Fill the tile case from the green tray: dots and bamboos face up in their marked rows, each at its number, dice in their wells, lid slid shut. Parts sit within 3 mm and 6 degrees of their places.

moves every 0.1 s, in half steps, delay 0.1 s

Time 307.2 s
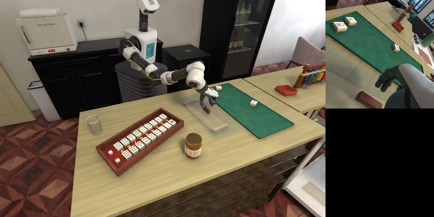C537 R561635444503600501593497537039t515520624i523574625m506573625r490540566l479539559e490610490

R497530503500498500500t500503500i500496500m500495500
R499516504i500496500m500495500
R499502504t500503500i500496500m500495500
Rt500503500i500496500m500495500
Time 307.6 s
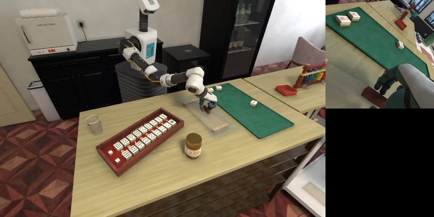C537 R560641444503600501592496538029t515524624i523568625m506566625r490540566l479539559e489613490

Ri500496500m500495500
Rt500503500i500496500m500495500
Rt500503500i500496500m500495500
Rt500503500i500496500m500500499
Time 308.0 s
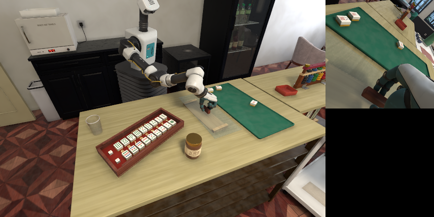C537 R560641444503600501592496538020t515527624i523563625m506561626r490540566l479539559e489613490

Rt500503500i500496500m500501499
Rt500504500i500496500
Ri500496500
Rt499501500i500499500
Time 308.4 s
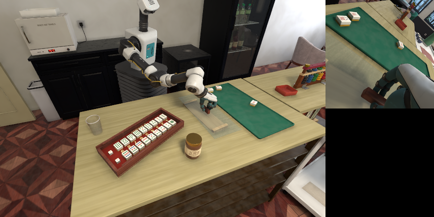C537 R560641444503600501592497538016t516530624i524560625m506562625r490540566l479539559e489613490

Rt500504499i500498499m500499500r500500499
Rt501509498i499496498m500496499r500500497l500500498
Rt501513496i499493498m500494498
Ri499493498r500500497l500500497
R500496503t501513496i499492497m500495498r500500497
Rr500500497l501501498
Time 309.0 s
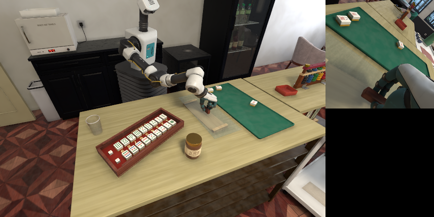C537 R560641444503600501593497538012t516532624i524559625m506560624r490540563l479540557e489613490

Rr500500497l501501498
Rr500500497l500501498
R499492504
R499482504i498492498r500501498l500500498
R500468503500502500500
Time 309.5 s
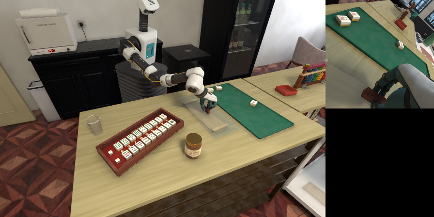C537 R560641444503600501593497538012t515532624i524559625m507559624r490540559l479541554e489613490

R500448503500508500500r500501498l500501498
R500430503500516500500
R499414504500524500500
R490408496499532501500t502513496r499502499l500500499
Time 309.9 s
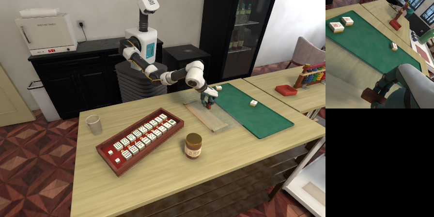C537 R560629444503600501596496529012t515532624i523559626m507559624r490541557l478542551e490611490

R468414473500538503500
R444428449500540503500
R426446433502542504500
R420458427500542503500
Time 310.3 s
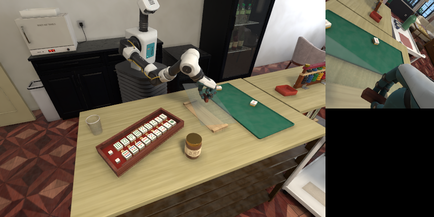C537 R553616437502600501600498506012t515532624i523559626m507559624r490543556l478542551e489609487

R420464427500542503500
R420466427500542503500
R419466429500540503500
R420466427500540503500
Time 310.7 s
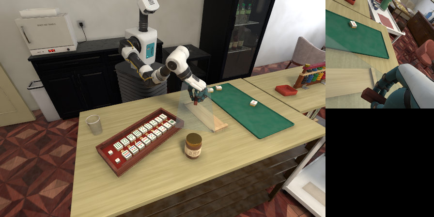C537 R537610422500600501597500477012t515532624i523559626m507559624r490543556l478542551e481608480

R419466426500542503500
R419468426500542503500
R417470427499542504500
R419474426499540504500
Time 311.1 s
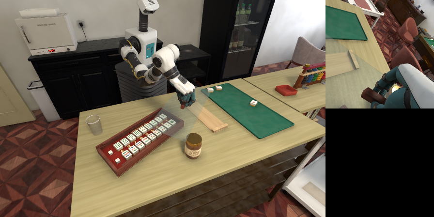C537 R519604404499600502585502448012t515532624i523559626m507559624r490543556l478542551e471602472

R419482426500540503500
R419488426500540503500
R422492429500540503500
R428492437499538504500
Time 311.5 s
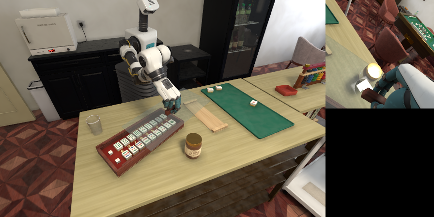C537 R505602391498600503570504429012t515532624i523559626m507559624r490543556l478542551e467597468

R437494445499532504500
R448494456497526503500t503513496m499495498
R462494468499520501500
R474494479499514501500
